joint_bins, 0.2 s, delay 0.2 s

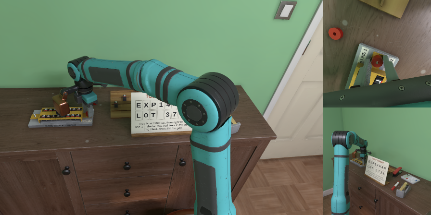R joints -48 12 99 0 69 -84, 530 518 38, 0 0 -100, -75 -67 0, 28. Camera -249 284 745, 76 -9 -64, -4 -99 9

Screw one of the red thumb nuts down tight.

128 128 128 128 128 206 51
